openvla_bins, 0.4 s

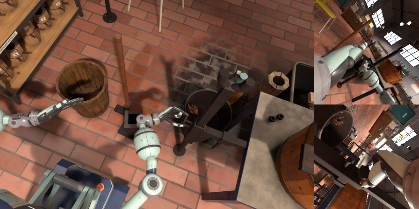R 140 80 1152, 92 36 -13, 38 -80 46, 29, tips 15 16 124, 15 77 126, 6 44 75, -10 41 66. L -370 63 946, 89 44 -13, -45 80 -40, 28, tips 55 -104 75, 26 -140 101, 5 -154 102, -18 -145 97. Camera 1719, 7 -39 -92

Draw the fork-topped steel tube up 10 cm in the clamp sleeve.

128 128 128 128 128 128 64 128 131 128 129 131 128 128 128 128 128 128 128 128 128 128 128 128 128 76 128 128 128 128 128 128 128 128 128 128 128 128
